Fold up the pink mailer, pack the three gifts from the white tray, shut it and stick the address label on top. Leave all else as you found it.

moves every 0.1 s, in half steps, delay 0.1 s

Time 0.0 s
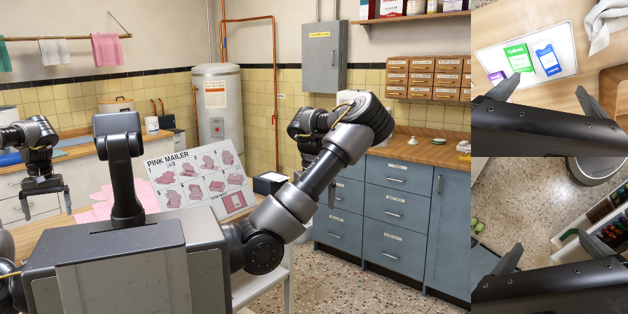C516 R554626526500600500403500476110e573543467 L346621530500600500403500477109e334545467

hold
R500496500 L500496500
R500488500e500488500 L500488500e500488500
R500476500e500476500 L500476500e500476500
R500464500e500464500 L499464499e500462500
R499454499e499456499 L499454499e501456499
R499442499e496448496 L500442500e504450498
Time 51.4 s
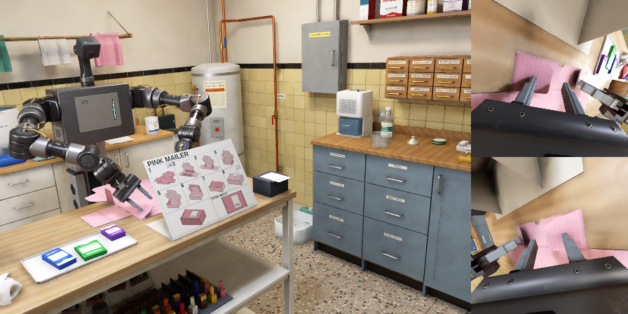C516 R402650615560578520441560446050e302574594 L424650636474578443441441446049e454567730

hold
hold
hold
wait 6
R490460491500500500530 L506472505500500500460
R479420484499500501500 L515444513500500500460
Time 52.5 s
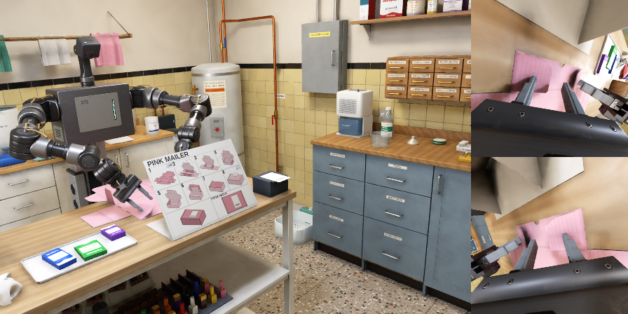C516 R402650615560578520441559446050e301573594 L424650636474578443441441446049e454567731

R470396489496500507500 L521418519500500500460
R466406507492498520500 L522416523501500499460
R476450551485494543500 L527432521514502491467
R485498591478490563500e647412561 L534458520529504483500
R490532615472488575500e695428601 L533492514543506477500e460426425
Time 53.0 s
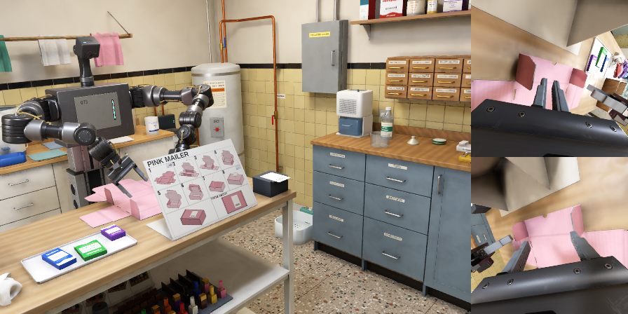C516 R395632619544589516433544440080e311554596 L429632641477582447438446443000e456552734

R488546611471490574500e698446634 L533514511548504474500e443434402
R491574581476494554500e652490619 L527522509550504472500e430452390
R492604544486496530500e593538579 L522522509547504472500
R492608515 L516514503537504477500
R496594502 L511512499527504482500
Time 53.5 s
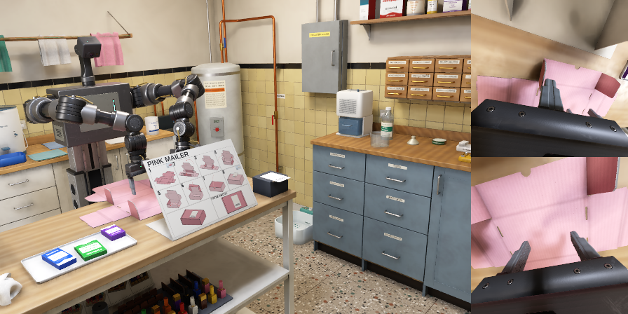C516 R393649639501600500427501432080e342554618 L436635644495598482428484432000e441542711

R499570499e506558505 L510510501521502486500
R501548501e504542504 L509506505517502491500
R502532504e501532501 L506504505510500495500
R502532504500500500500e500526503
Re500522503 L505506494501500499500
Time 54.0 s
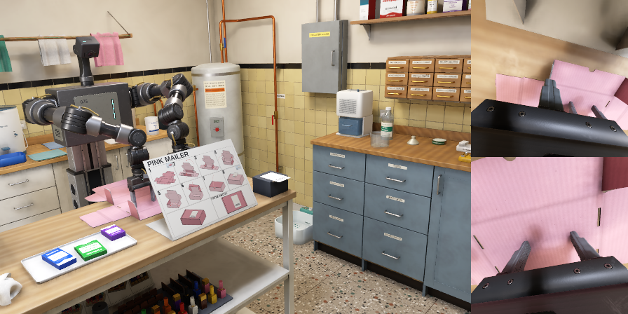C516 R393658638501600499427500432080e343561619 L437636645503600496426499432000e434542703

hold
hold
L528500472
L548502447
L548538444501502501500e455564448
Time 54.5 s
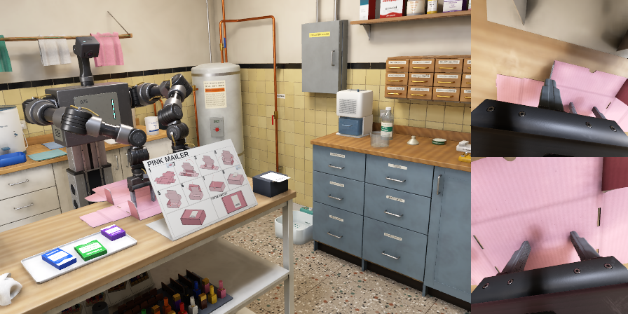C516 R393658638501600499427500432080e343561619 L440636641504600496426500432000e430544699

L532578462e458592454
L518598484e469596475
L508584497e485568489
L497542506e507524507
L492496509499500499500e528484517
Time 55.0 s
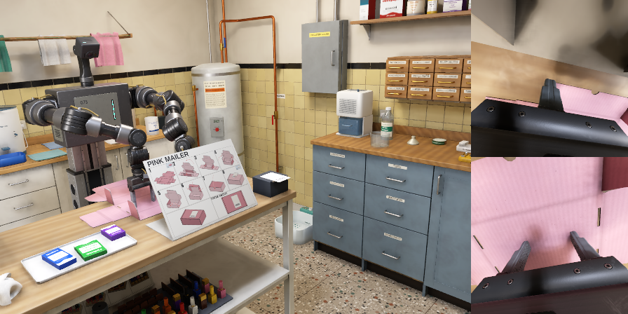C516 R393658638501600499427500432080e343561619 L445653636503600497426500433000e424561693

L492472512
L492468515
L485472519
L478470524
L475472531
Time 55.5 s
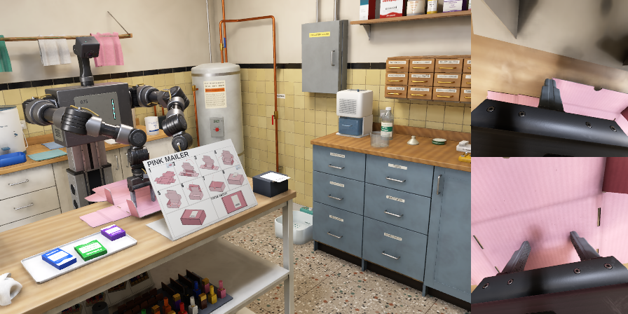C516 R393658638501600499427500432080e343561619 L442645639505600495426500433000e432552700

L469476537
L462484544
L458490549
L454500553e526478531
L452512556e523484529
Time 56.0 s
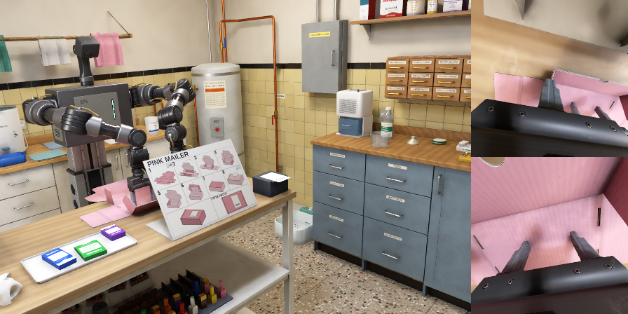C516 R393658638501600499427500432080e343561619 L434638647505600495426500433000e438547707

L452526559
L453536555
L471534538
L487526518
hold
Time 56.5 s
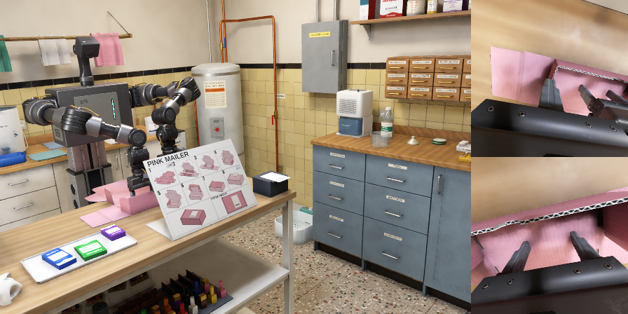C516 R393658638501600499427500432080e343561619 L423641659504600495426500433000e443546712

hold
L491484513504492504540
L480452525503480506540
L464450537499450504540
L447478552499422504540e506476514
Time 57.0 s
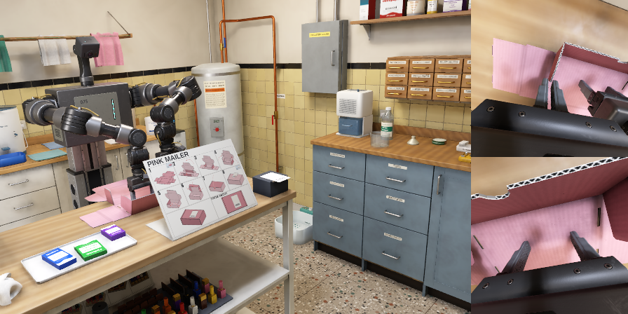C516 R393658638501600499427500432080e343561619 L420636663504600495432499426021e444542715

L439504561497406506540e500484506
L438512560497402506537e500498500
L436516561497400506500e501512496
L439520558496402504500e492506485
L447544552496414504500e483512474
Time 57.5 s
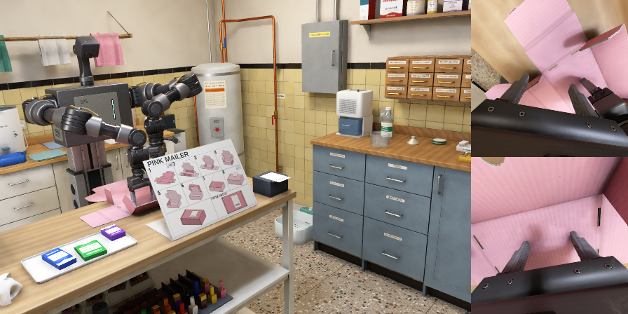C516 R393658638501600499427500432080e343561619 L404636678504600495506494400080e444542715

L458572540499430504500e483540468
L477596522500456503500e487574472
L496594504e498580485
L512544492e504538501
L519488485e505484507
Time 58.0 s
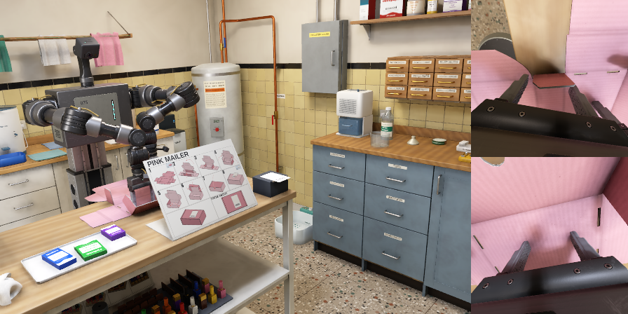C516 R393658638501600499427500432080e343561619 L396652685505600495545493411080e441553710

L520458481502502504500
L521452473504504504500
L527460468506506505500
L531464463507506507500
L538470459507506507500
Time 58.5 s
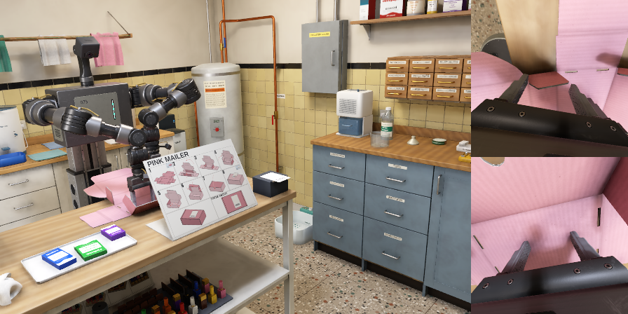C516 R393658638501600499427500432080e343561619 L400644681502600498543497410081e443546713

L542478454506506505500
L544488451506508505500
L544496448506508505500
L547506448505508507500
L546516450505506507500e488502484
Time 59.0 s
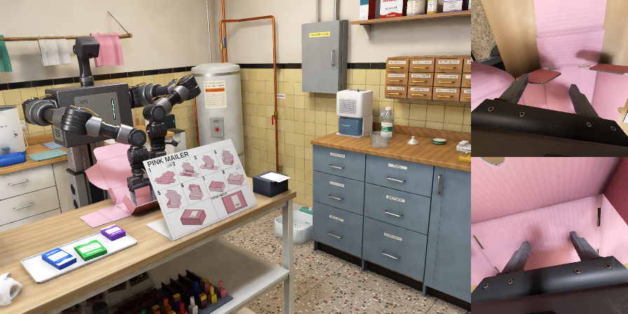C516 R393658638501600499427500432080e343561619 L407639672497600504538505408081e443543713

L546526452504506504500e483512477
L542530454503506503500e485528475
L528528466
L513522480
L507522490
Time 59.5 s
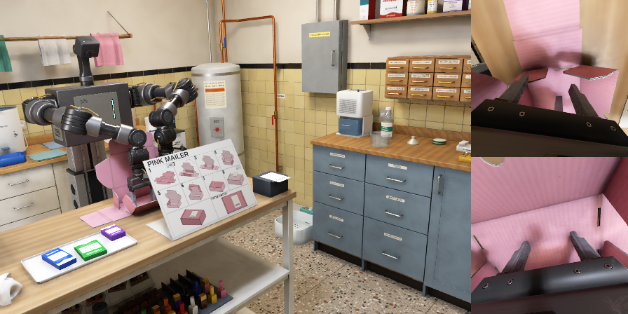C516 R393658638501600499427500432080e343561619 L416643662492599509534511407081e439547707

L508528491
L508528491
hold
hold
R502490504503500503460
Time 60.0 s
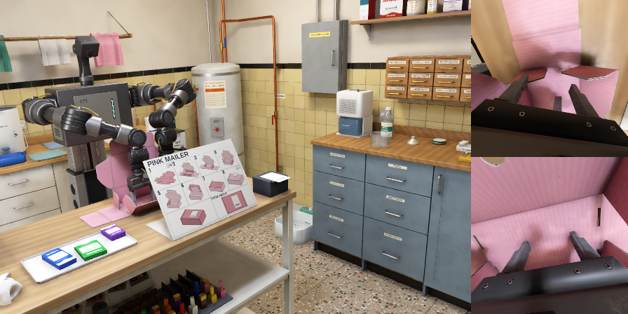C516 R393658638501600499427500432080e343561619 L416643662491599510534513407081e438548706

R502448504503500503460
R506400500500500500460 L507526493
R504376490500500500460e485400492 L507526493
R504392457500500500460e478400491
R502420418499502499469e469424483
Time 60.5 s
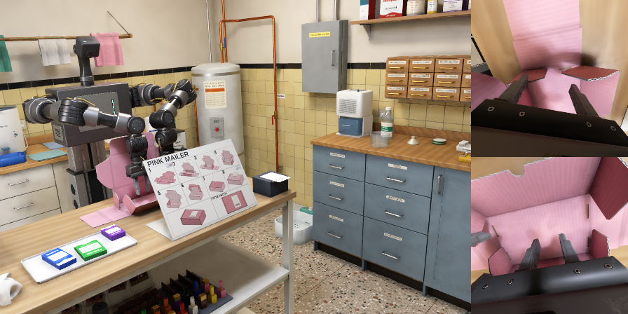C516 R393640639501600499427500432024e340545617 L416643662491599511534514407081e438548706

R503456384499502499500e462456474
R502482367497502497500
R503498363497500497500
R504510371497500497500
R502544415497500497500
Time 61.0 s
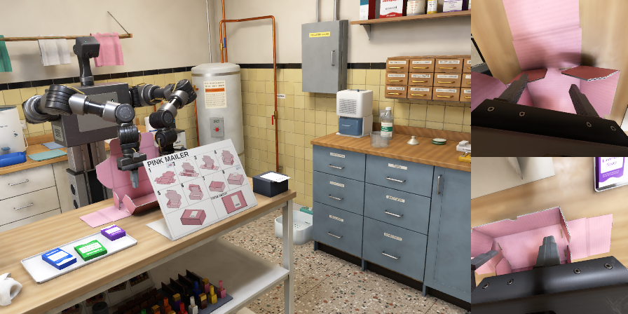C516 R392631613503600497426500433000e334539612 L416643661491599511534514407082e438548706

R495570463
R479554514
R462516541
R453496555
R449506559
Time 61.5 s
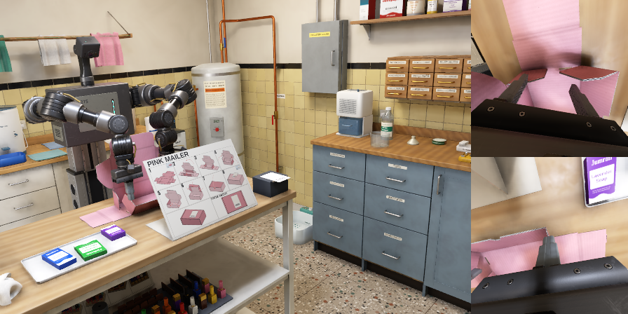C516 R388639606504600496426500433000e330544608 L416643661490599511534514407082e438548706

R453522555
R457532550
R473528532
hold
hold
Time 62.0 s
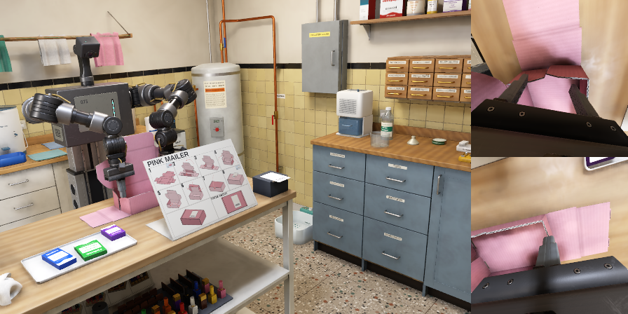C516 R377642619505600495426500433000e323545603 L416643661491599511534514407082e438548706

hold
L507510498476484481500
L506496505463468469500
L512494511465448471500
L515502511475440486500e523504529
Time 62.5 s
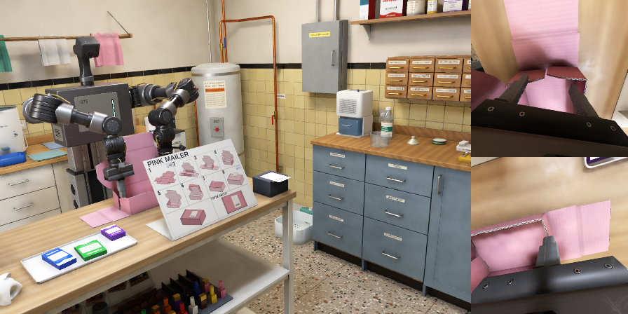C516 R377642619505600495426500433000e323545603 L417641662502600498546497411079e443546712

L513514506496456502500
L506524503509480511500
L501530499512494511500
L500532497506498505500
L500532497
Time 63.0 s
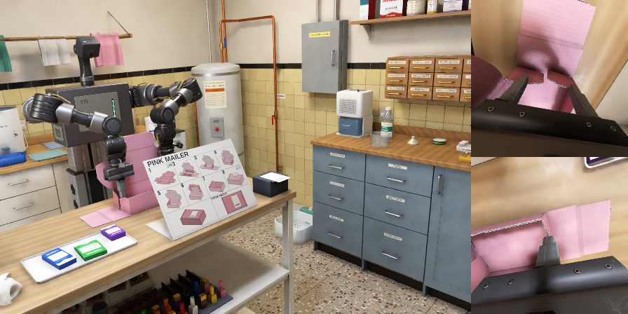C516 R377642619505600495426500433000e323545603 L419641664501600499567499425080e444547714

R501512499
hold
hold
R484482485
R460458472503500503500
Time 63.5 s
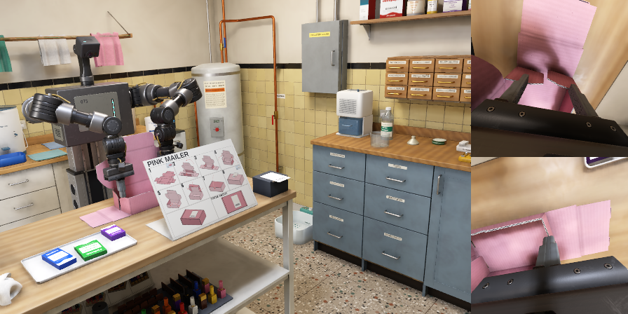C516 R376641619504600495426500433000e322545603 L419641664501600498567498426080e444547714

R430462450503500503500
R404494437
R390520427503500503500
R392532426
R404554427
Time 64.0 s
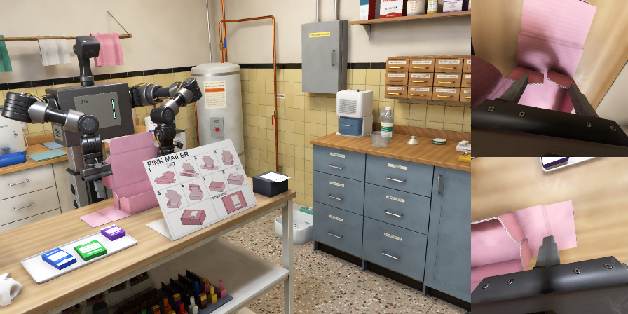C516 R353638605503600497426500433000e299543592 L419641664501600498567498426080e444547714

R422574432
R450590451
R476592473e493554496
R500572492 L501532499503500503500
R510542501
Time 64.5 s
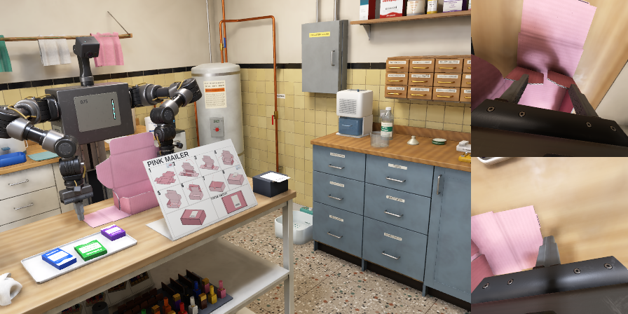C516 R341657596503600497426500433000e289554589 L419641664501600498567498426080e444548714

R514520505
R514510505
R513506504
R511506502
R510502501
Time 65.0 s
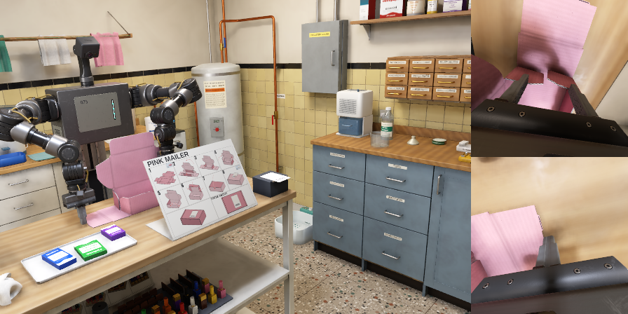C516 R342659597503600496426500433000e291556590 L419641664501600498567498426080e444548714

R510496501
R510490501503500500500
R510482501
R513478504508500494500
R516472506512500487500
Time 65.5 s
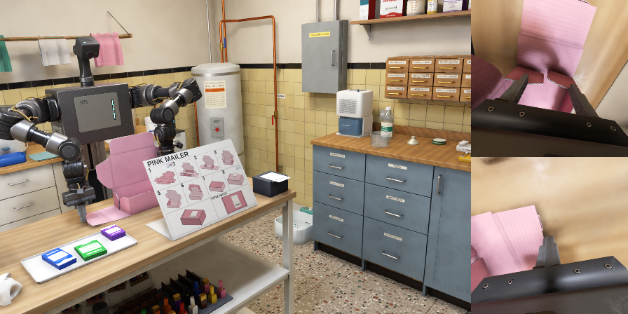C516 R342656597502600497426500433000e291555590 L419641664501600498567498426080e444548714

R519468509517500481500
R525466514520500478500
R531468520522500476500
R537470525523500475500
R543476531524498476500
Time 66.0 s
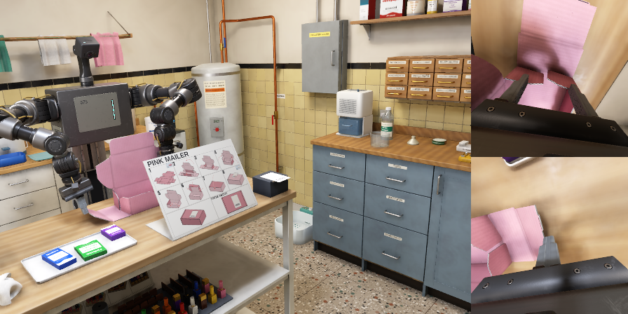C516 R346647600520597512427523435000e278553588 L419641664501600499567498426080e444548714

R547484535524498476500
R545496533520500481500
R543504531513500485500e501516499
R529506518508500491500
R516506506
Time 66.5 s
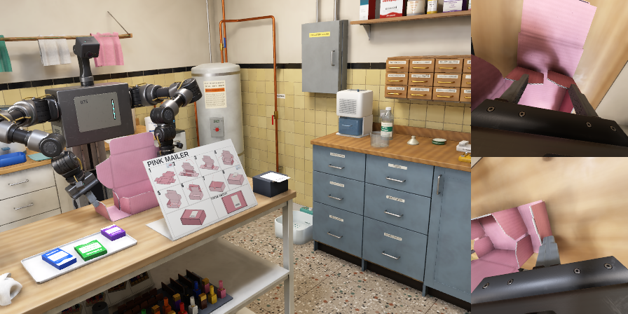C516 R354645608533591525433541439000e275556588 L419641664501600498567498426080e444548714

hold
hold
hold
R506506497
R507520498499500504500
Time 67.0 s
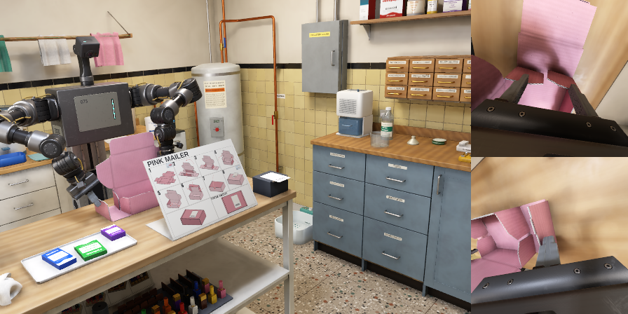C516 R355645608534590526433543439000e275557588 L419641664501600498567498426080e444547714

R507536498495500509500
R506548497487500515500
R504552496480500522500
R504548496476500527500
R504544496473500530500
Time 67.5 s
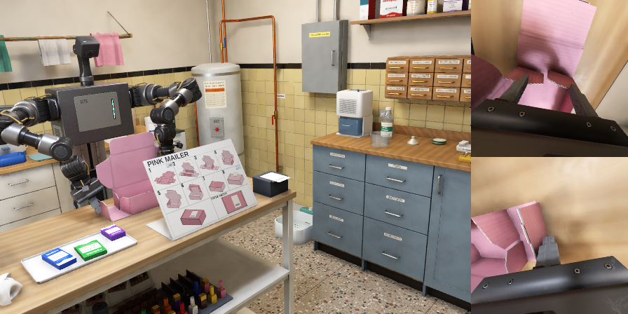C516 R355653608524596516429529436000e283558588 L419641664501600498567498426080e444547714

R504536496474500528500
R506526497477500525500
R510516501484500518500
R514508505489500512500
R514506505
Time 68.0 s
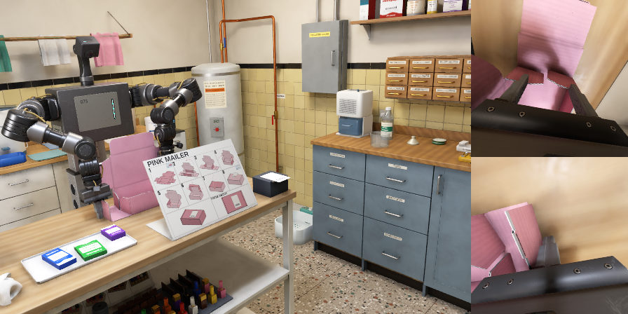C516 R355659609505600498426503433000e302558592 L419641664501600498567498426080e444547714

R511506502499500504500
R510502501e511492502
R510496501
R510490501503500497500
R511482502507500493500
